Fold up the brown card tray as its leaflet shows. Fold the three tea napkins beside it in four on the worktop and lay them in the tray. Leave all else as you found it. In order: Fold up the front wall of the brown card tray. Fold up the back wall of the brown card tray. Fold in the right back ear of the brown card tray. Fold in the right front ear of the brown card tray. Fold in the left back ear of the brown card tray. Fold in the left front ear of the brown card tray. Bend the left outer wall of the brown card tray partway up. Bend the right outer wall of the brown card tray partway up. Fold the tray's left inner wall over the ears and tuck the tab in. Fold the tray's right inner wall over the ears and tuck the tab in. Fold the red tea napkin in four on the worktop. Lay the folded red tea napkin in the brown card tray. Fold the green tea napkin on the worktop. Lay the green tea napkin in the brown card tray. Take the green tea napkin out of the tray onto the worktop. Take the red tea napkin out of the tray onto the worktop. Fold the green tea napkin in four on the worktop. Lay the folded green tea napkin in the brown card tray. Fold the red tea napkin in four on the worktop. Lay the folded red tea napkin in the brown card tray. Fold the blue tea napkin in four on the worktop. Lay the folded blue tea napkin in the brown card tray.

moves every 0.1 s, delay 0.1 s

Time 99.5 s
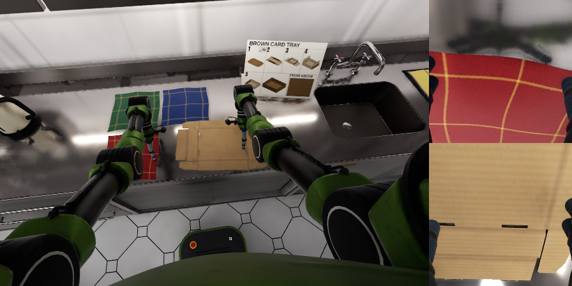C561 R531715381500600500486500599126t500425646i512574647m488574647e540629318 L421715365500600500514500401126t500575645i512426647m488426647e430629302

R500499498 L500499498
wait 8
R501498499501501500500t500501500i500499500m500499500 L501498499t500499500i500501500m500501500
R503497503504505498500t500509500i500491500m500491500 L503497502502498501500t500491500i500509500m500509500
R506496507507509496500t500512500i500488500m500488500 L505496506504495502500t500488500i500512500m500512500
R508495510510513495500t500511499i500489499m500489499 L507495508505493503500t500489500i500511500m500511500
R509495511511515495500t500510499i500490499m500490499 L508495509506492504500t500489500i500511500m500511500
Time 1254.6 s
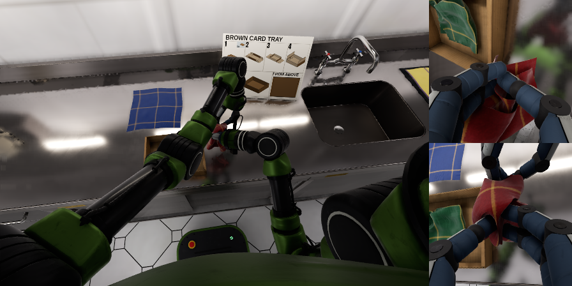C562 R506654341477576560597518514001t500489645i512508646m488506646e553656236 L504667361457583463587548508000t500505646i512497646m488493649e474620302

R514502501496500494500 L506493505507501485500
R514502502496500493500 L507492505507500484500
R514502502496499493500 L508491506507500484500
R514502502496499493500 L509490506507500485500t500489495
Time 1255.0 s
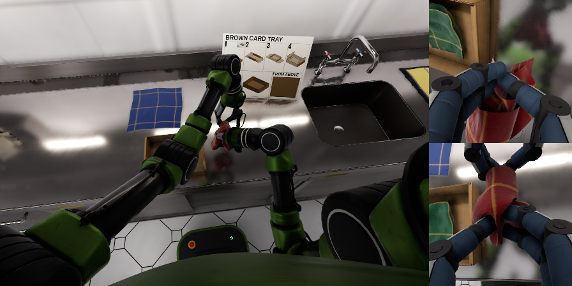C562 R511655342482580557598513514001t500489645i512507646m488506646e552657239 L506666363471591470594534510000t500505646i512497646m488493649e471625300

R513502502496500494500 L509490506508500486500
R512502502496500494500 L509490506507500487500
R511502501497500494500 L509490506507499488500
R511501501497500495500 L508490505506499489500
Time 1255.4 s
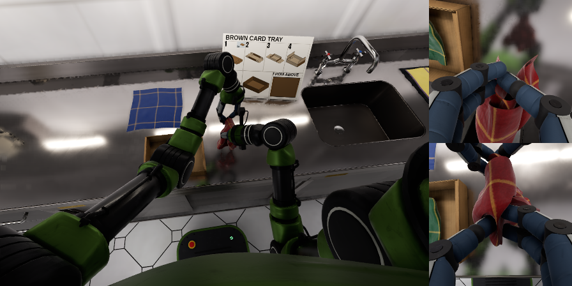C562 R515656343487584553599507514001t500489645i512507646m488506646e551657243 L510663365485596477598518512000t500505646i512497646m488493649e468628298

R510501501497500496500 L508489505506499489500
R508501501497500496500 L507490504505499491500
R507501500498500496500 L506492504505499492500
L504494503503500494500
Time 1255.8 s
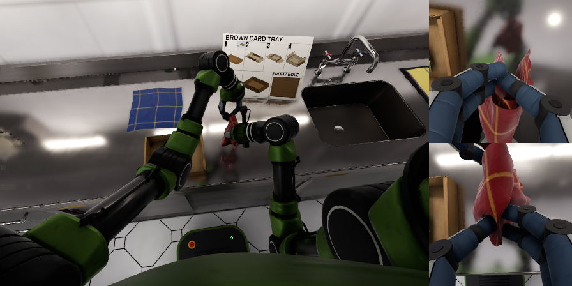C562 R519657344491586551599502514001t500489645i512507646m488506646e551657246 L513660367497599483599505514000t500505646i512497646m488493649e466629297

hold
hold
hold
hold
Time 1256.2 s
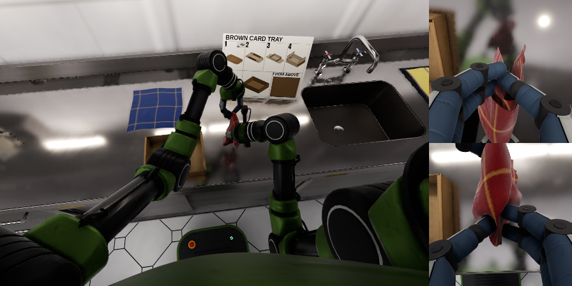C562 R520657344493586550599500514001t500489645i512507646m488506646e550657247 L514659368502599486599500514000t500505646i512497646m488493649e465630297

hold
hold
hold
hold
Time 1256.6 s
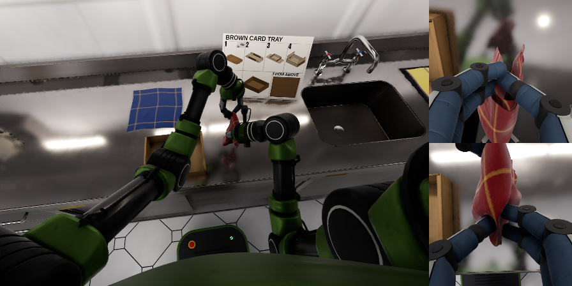C562 R520657344493586550599500514001t500489645i512507646m488506646e550657247 L514659368502599486599500514000t500505646i512497646m488493649e465630297

hold
hold
hold
hold
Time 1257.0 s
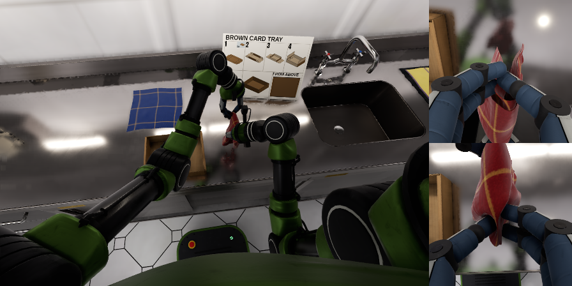C562 R520657344493586550599500514001t500489645i512507646m488506646e550657247 L514659368502599486599500514000t500505646i512497646m488493649e465630297

hold
hold
hold
hold
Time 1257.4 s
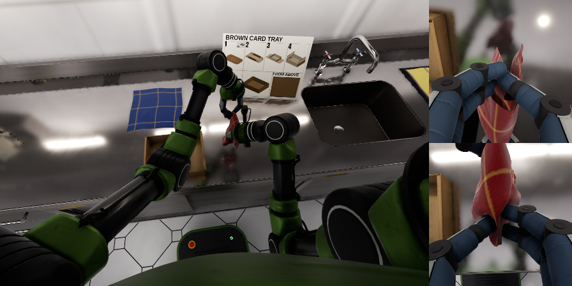C562 R520657344493586550599500514001t500489645i512507646m488506646e550657247 L514659368502599486599500514000t500505646i512497646m488493649e465630297

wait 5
R507499499500500498500 L507500499501500498500
R515500500500500495500 L515500500502500495500
R521500501500500492500 L522501500502500493500
R524501501500500491500 L524501501502500491500
R524501501500500490500 L525502501502500491500
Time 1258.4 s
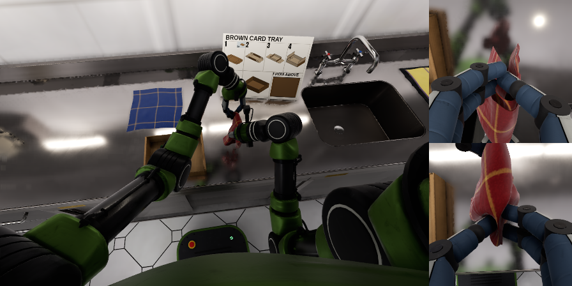C562 R524657344496587550599496514001t500489645i512507646m488506646e550657248 L518659369506599487599496514000t500505646i512497646m488493649e466630297

R524502501500500490500 L525502501502500490500
R524502501501500490500 L525503501502499490500
R524502501501500490500 L524503501502499489500
R524503500501500489500 L524504501502500489500
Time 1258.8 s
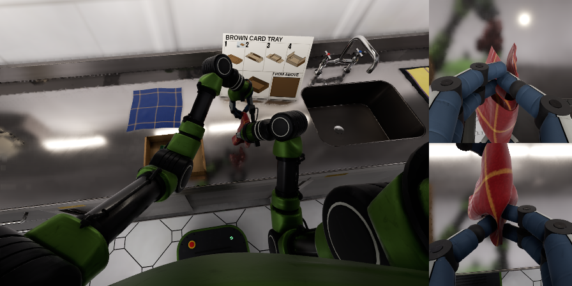C562 R531658345505587550598486514001t500489645i512507646m488506646e550657249 L526660369515598489598486514000t500505646i512497646m488493649e467630296

R524504500501500488500 L525504501503500489500
R524505501501500487500i500493497 L525505501503500488500
R524506501500501487500 L525506501503500487500
R523506501501501487500 L523507501503499487500
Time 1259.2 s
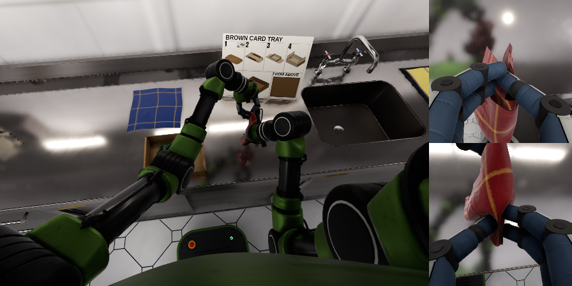C562 R540659345515585551596474514001t500489645i512507646m488506646e550657249 L534661370527596491596475514000t500505646i512497646m488493649e468630295

R522507500501501486500 L523508501503499486500
R522508500501500485500 L523510500503499485500
R522510500501500484500 L523512500503499484500
R521513500502500483500 L523514500504499483500
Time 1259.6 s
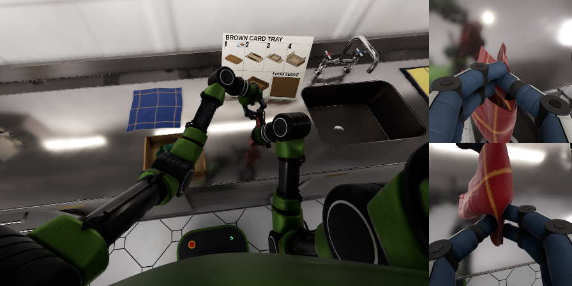C562 R547661346528581551591461513001t500489645i512507646m488506646e550657248 L542664371540591494591461513000t500505646i512497646m488493649e468632294

R520515500502501483500 L521516500504500483500
R515517500502501484500 L517517500504500484500
R510517500501501485500 L511518499503500486500
R503517499501501487500 L504517499502499488500
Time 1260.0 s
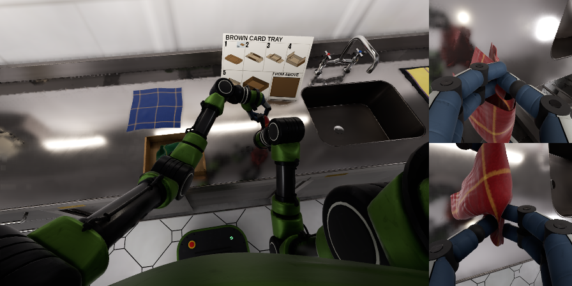C562 R554666346542574552583445512001t500489645i512507646m488506646e550657244 L550668371556583497583445512000t500505646i512497646m488493649e467633292

R497516498501500489500 L497517499502499489500
R491516497501500491500 L491517498502499490500
R487516497501500492500 L487517497502500492500
R484516497501501493500 L484516496501500493500
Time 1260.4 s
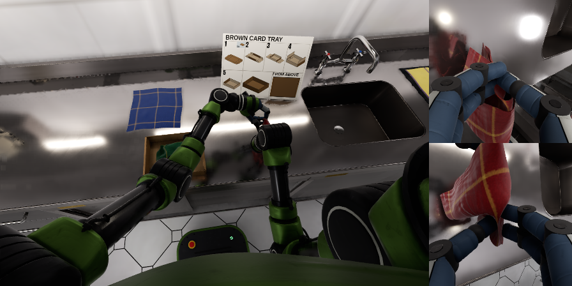C562 R555671346551568552575435511001t500489645i512507646m488506646e551657241 L551674371566575499575435511000t500505646i512497646m488493649e465635291

R483516496501501493500 L483516496501500494500
R482516496501500494500 L483515497501500494500
R482515496500500495500 L483515497501500494500
R482514496500500495500 L482514496501500494500
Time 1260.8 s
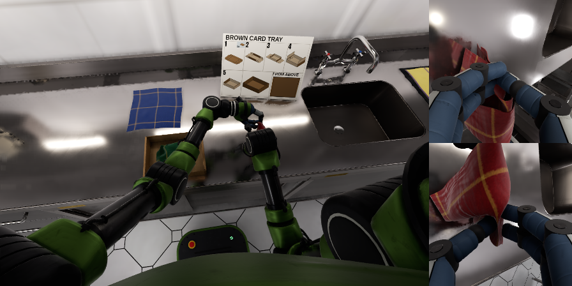C562 R550676346557563553570429510001t500489645i512507646m488506646e553657239 L546679371571570500570429510000t500505646i512497646m488493649e462637290

R481512496500501495500 L481513496501500495500
R480512496500501495500 L481512496501500495500
R480511496500501495500 L481511496500500496500
R480511496 L481511496500500496500
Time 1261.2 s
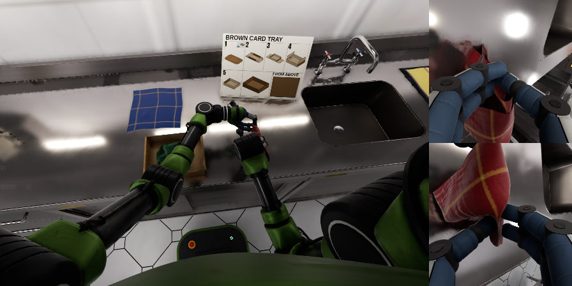C562 R545681345561560552566425510001t500489645i512507646m488506646e554657240 L541683370575566501566425509000t500505646i512497646m488493649e459639288

R481511496500500497500 L481510496
R482510496 L482510496501500497500
R483510496 L482509496
R483509497 L483509496
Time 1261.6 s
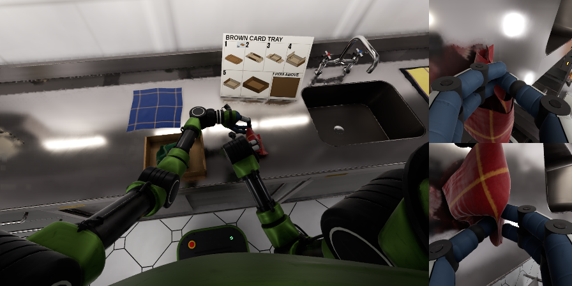C562 R539684344563558552563423510001t500489645i512507646m488506646e555657242 L535687369577563501563423509000t500505646i512497646m488493649e457640287

R484508497 L484509496500500500500
R485508497 L485508496
R486508497 L486508497
R487508497500500501500 L487507497500500501500
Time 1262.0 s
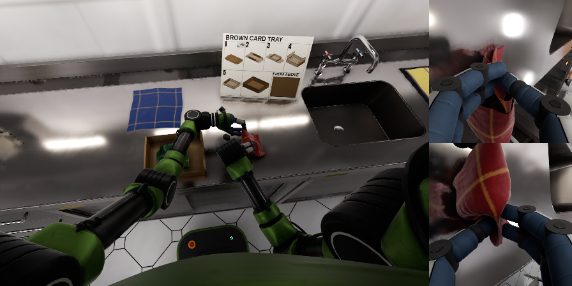C562 R534687343563558552563423509001t500489645i512507646m488506646e555657244 L530690368578563502562422509000t500505646i512497646m488493649e455641287

R487507497 L487506497500500502500
R487506497500500502500 L487506497
R488506497 L488506497500500502500
R489506497500500502500 L488506497500501502500
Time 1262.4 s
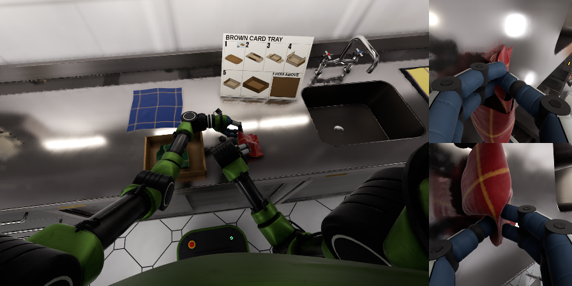C562 R530690343563558552563423509001t500489645i512507646m488506646e554657245 L526692368577564501563423509000t500505646i512497646m488493649e453642286

R489506497500500502500 L489506497499501502500
R489505498500500503500 L489505497499500502500
R490505498 L490505498499500502500
R493503498 L492503498500500502500
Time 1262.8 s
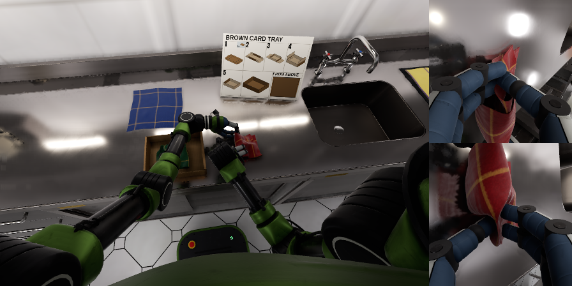C562 R527692342562559552565425510001t500489645i512507646m488506646e554657246 L523694367576565501565425510000t500505646i512497646m488493649e452642286

R496502498500500501500
hold
hold
hold
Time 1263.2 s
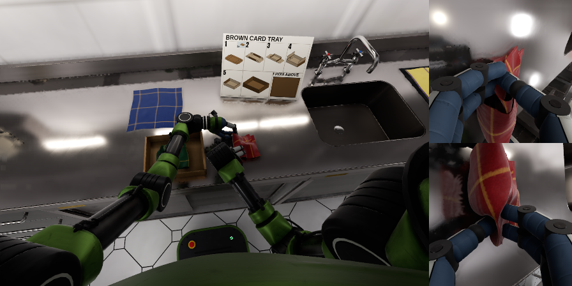C562 R525693342560561552566426510001t500489645i512507646m488506646e554657246 L521695367575567501566426510000t500505646i512497646m488493649e451643285

R500499499
hold
L501499499
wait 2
L500499500t500493496i500501499m500508496
L500498501t500511500i500485502m500492499
L500497501500500501500t500530501i500470502m500479499
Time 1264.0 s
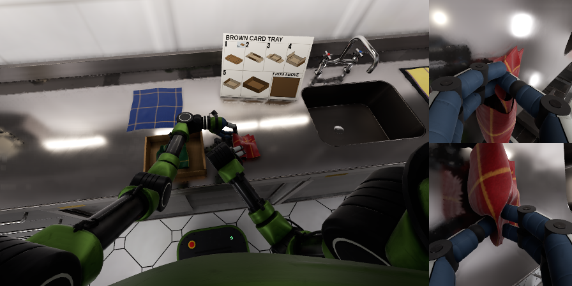C562 R525693342560561552566426510001t500489645i512507646m488506646e554657246 L521695367575567500566426510000t500505646i512497646m488493649e451642285

L500497502t500534500i500467500m500473499
L500496501499500502500t500526499i500475499m500475499
L500497502m500483499
L500496501499501502500
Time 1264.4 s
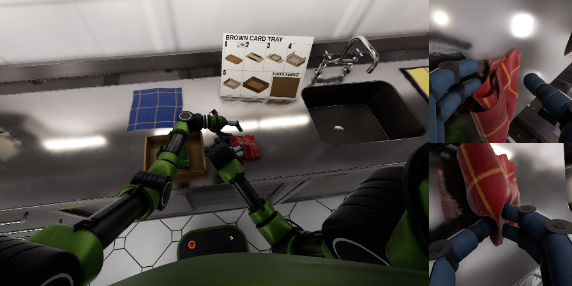C562 R525693342560561552566426510001t500489645i512507646m488506646e554657246 L521695368574567500567426510052t500537646i512465647m488469647e451642286

L500496502
L500496501499501502500
L500496502
L500495501499501502500
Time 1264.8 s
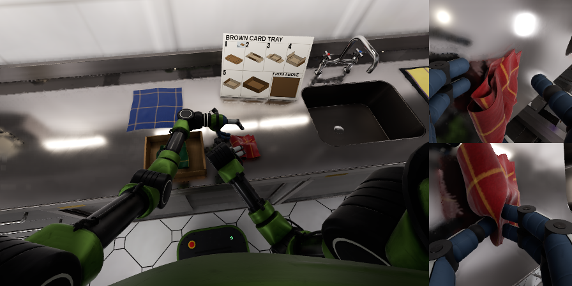C562 R525693342560561552566426510001t500489645i512507646m488506646e554657246 L521694369573569499568428510064t500542646i512460646m488460647e452641287

L500495501499501502500
L500495501499501502500
L501495501499501502500
L501495501499501502500
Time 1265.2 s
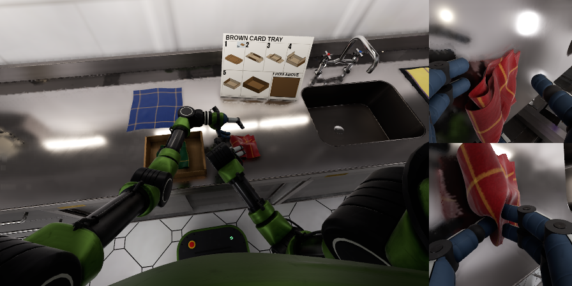C562 R525693342560561552566426510001t500489645i512507646m488506646e554657246 L521693369571570497570429510065t500542646i512460646m488460647e452640288

L501495501499501503500
L500495501498501503500
L500494501498501503500
L501494501498501503500
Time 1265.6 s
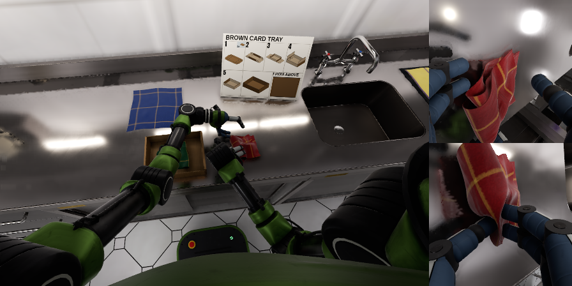C562 R525693342560561552566426510001t500489645i512507646m488506646e554657246 L521692370569572496572431511065t500542646i512460646m488460647e452640289

L501494501499501503500
L501494501499501503500
L501494501499501503500
hold
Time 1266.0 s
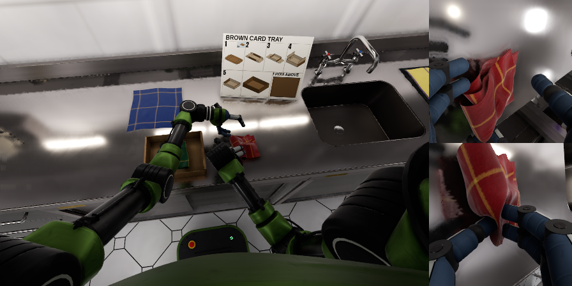C562 R525693342560561552566426510001t500489645i512507646m488506646e554657246 L522690371567574494574434511065t500542646i512460646m488460647e453639290

hold
L500498499
hold
hold
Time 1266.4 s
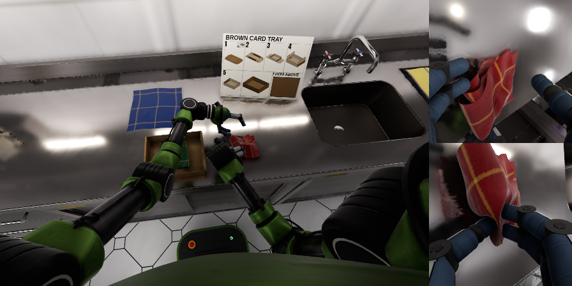C562 R525693342560561552566426510001t500489645i512507646m488506646e554657246 L522689371565575493576435511065t500542646i512460646m488460647e453638291

hold
L496498498t500496500i500504500m500504500
R499500499 L493497496t500488500i500511500m500511500
L490497494t500497500i500503500m500503500
R499501499 L489497493500500499500t500498500i500502500m500502500
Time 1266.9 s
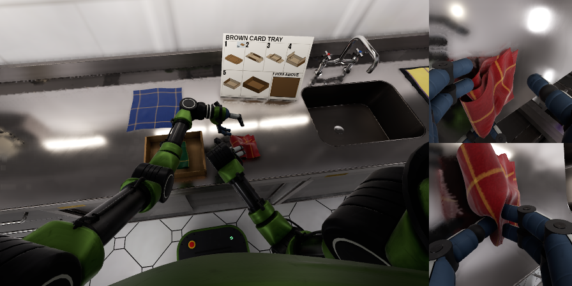C562 R525693342560561552566426510001t500489645i512507646m488506646e554657246 L521689371565575493576435511056t500537646i512463646m488464647e453639290

R500501499500500501500 L489497492t500499500i500501500m500501500
R500501499 L489496492500500498500t500494499i500504499m500504499
R500501499 L489497491t500497500i500503500m500503500
R500501499 L489498490501500498500t500499500i500501500m500501500
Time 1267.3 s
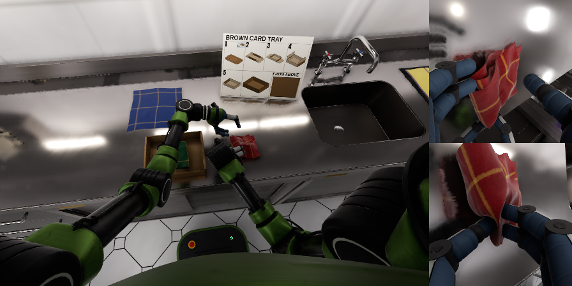C562 R525693342560561552567426510001t500489645i512507646m488506646e554657246 L518688369566574493575434511047t500532645i512468646m488468646e451641288

R499502499500500501500 L491498489501500498500t500496500i500503500m500503500
L493499488501500498500t500498500i500503500
R499502499 L496500486501499497500t500497500i500502500
R500502499499500501500 L498501485501499497500t500501500i500501500m500501500
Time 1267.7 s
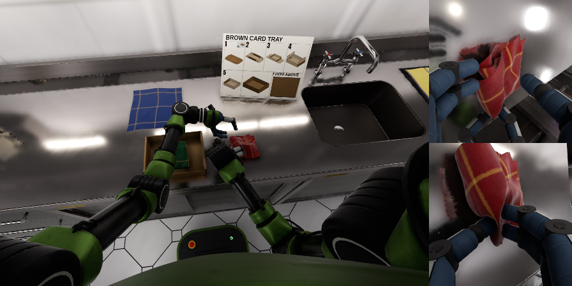C562 R525694342560562551567427510001t500489645i512507646m488506646e554657246 L515688366568573494573433510042t500530645i512470646m488471646e449644284

R500502499 L501503483501499496500t500501500
R500502499 L502505482501499496500t500501500
R500501499500500501500 L503507483
R500501499 L503508485501500497500
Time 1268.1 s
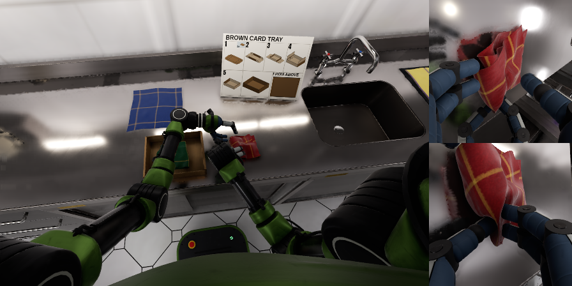C562 R524695342559563551568427510001t500489645i512507646m488506646e554657246 L515689361571571495571430511042t500530645i512470646m488471646e448647278

R500501499 L504508489501500498500
R499502499500500501500 L504508493
L506508496
R500502499500500501500 L507507498
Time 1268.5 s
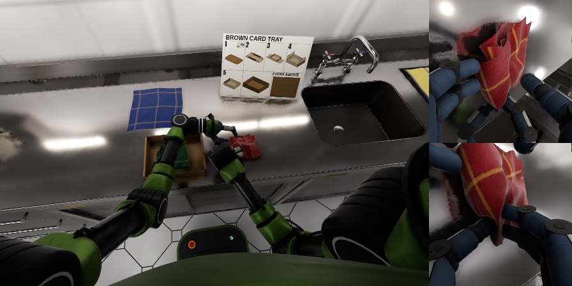C562 R524695342558563551569428510001t500489645i512507646m488506646e554657246 L516691358572569496569428510042t500530645i512470646m488471646e448648275

R500501499 L508507499
R500501499500500501500 L508507499
L508507499
R500501499 L508506500
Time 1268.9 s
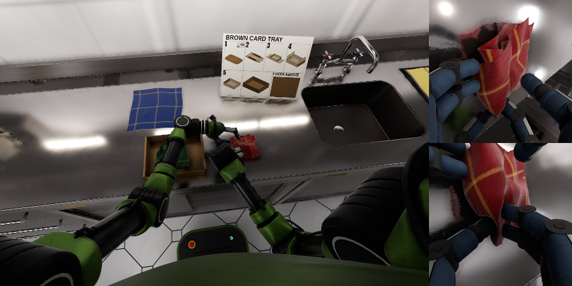C562 R524696342558564551569429510001t500489645i512507646m488506646e554657245 L519694358572569496569428510042t500530645i512470646m488471646e449648276

hold
L503502500
hold
hold
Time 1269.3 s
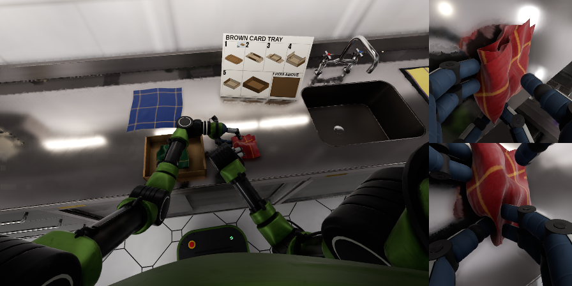C562 R524696342558564551570429510001t500489645i512507646m488506646e554657245 L520695358572569496569428510042t500530645i512470646m488471646e450647277

hold
L500499499t500496500i500503500m500504500
Rt500506497i500498498m500498498 Li500504500
Rt500497499i500506500m500506500 Lt500499500i500501500m500501500
Rt500491501i500511501m500511501 L501500499t500496499i500503500m500503500
R501500500t500490501i500511501m500512501 Lt500499500i500500501m500501500
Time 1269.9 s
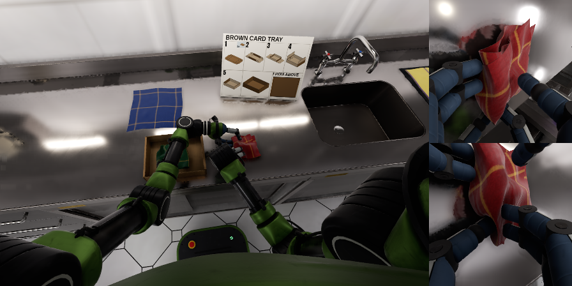C562 R524696342558564551570429510003t500489645i512509645m488508646e554657245 L520695358572569496569428510036t500527645i512473646m488474646e450647277

Rt500493501m500508501 L501500499t500496499i500502499m500503499
Ri500503500 L501500499501500500500t500501500i500499500m500499500
Rm500501500 Li500501500m500499500
R501499500 L501500499t500502501
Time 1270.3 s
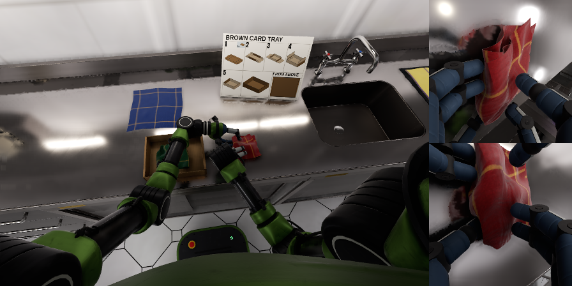C562 R525696342558564551570429510022t500480646i512519646m488519647e554657245 L521696358572569496569428510032t500525645i512474646m488476646e450647277

L501500499
R501500500
Rt500501500 L501500499
hold
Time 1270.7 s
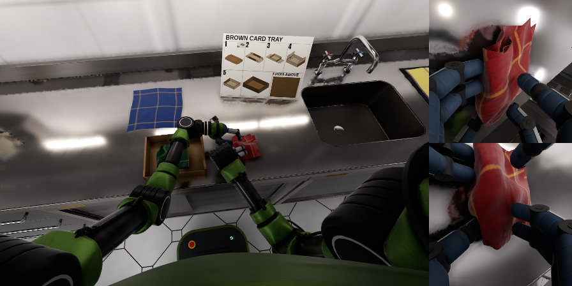C562 R525696342558564551570429510023t500479646i512519646m488519647e554657245 L521696358572569496569428510035t500527646i512475646m488475646e450647277

L501500499
hold
R500499499
L500499499
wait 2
Rt500506500i500495500m500494500 L500499499500499499500t500495500i500504500m500504500
hold
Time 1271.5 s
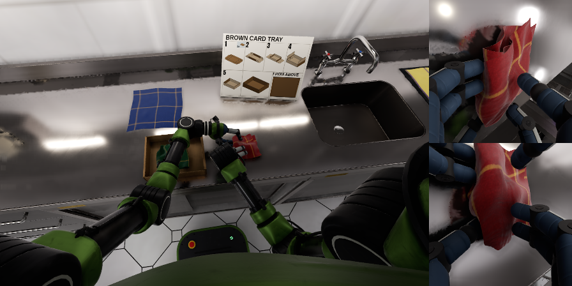C562 R525696342558564551570429510022t500480646i512519646m488519647e554657245 L521696358572569496569428510034t500526646i512475646m488475646e450647277

Rt500506500i500495500m500494500 Lt500495500i500504500
Rt500506500i500495500m500494500 L500499499501500499500t500495500i500504500m500504500
Rt500506500i500495500m500494500 Lt500495500i500504500m500504500
Rt500506500i500495500m500494500 Lt500495500i500504500m500504500
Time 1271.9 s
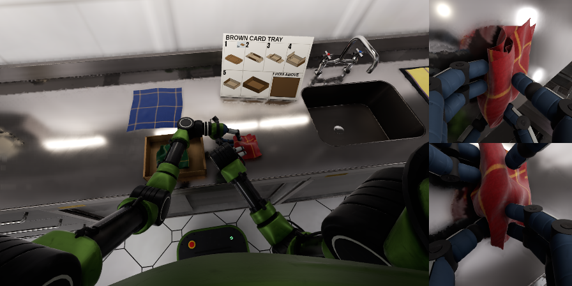C562 R525696342558564551570429510007t500488646i512513647m488512647e554657245 L522696358573568497568428510023t500520646i512480646m488480646e450647277

R500499499501500499500t500506499i500495500m500494499 L499499499500500499500t500495500i500504500m500504500
Rt500506499i500495500m500493499 Lt500495500i500504500m500504500
Rt500502499i500494499m500492499 L499499499500500499500t500495500i500504500m500504500
Ri500493499 L500499499500500499500t500495500i500505500m500504500
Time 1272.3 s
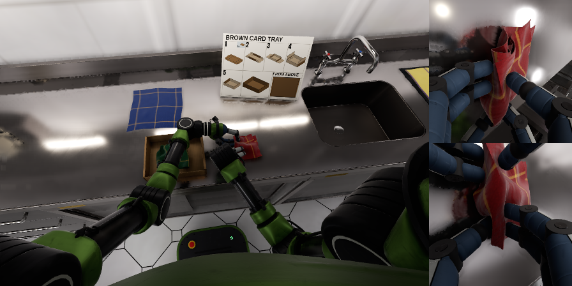C562 R525696342558563551569428510001t500491647i512510648m488508648e554657245 L521696358574568497568427510012t500514646i512485646m488484646e450647277

Ri500492499m500497498 Lt500495500i500505500m500504500
R500499499500500499500i500492499 L500500499500500499500t500495500i500505500m500504500
Rt500506498i500496498m500494498 Lt500494500i500505500m500504500
Rt500510496i500494497m500490497 L500500499500500499500t500494500i500505500m500504500
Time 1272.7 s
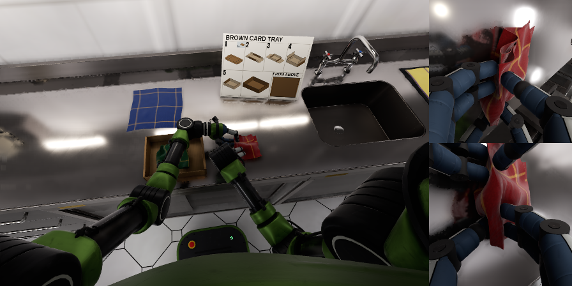C562 R525696342558563551569428510001t500489647i512506648m488508648e554657245 L521696358574567497567426510002t500508646i512490647m488488646e450647277

Rt500514494i500491495m500487495 Lt500493499i500506500m500505500
R499499499501500499500t500515493i500489495m500487494 L500499499501500499500t500498499i500507499m500506500
Li500509498m500507499
Li500504498m500508499
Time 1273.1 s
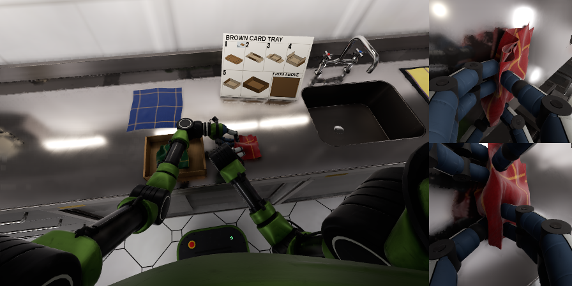C562 R525696342559562551568427510000t500489647i512507648m488506648e554657245 L522696358575566497566426510001t500509648i512491648m488490648e450647277

L499499499500500499500m500509498
Lm500509498
Lt500491496i500507497m500506497
Lt500487494i500511496m500508496
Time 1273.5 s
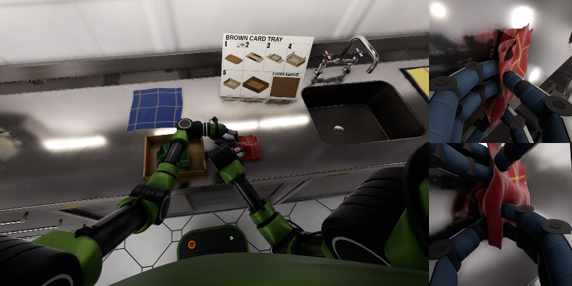C562 R525696342559562552568427509000t500489647i512507648m488506648e554657245 L521696358575566497566425510001t500510648i512491648m488494648e450647277

Lt500484492i500514494m500511494
Li500513495
R500498499 L500498499
R500492499 L500492499500500501500
R500485499 L500485498m500511495
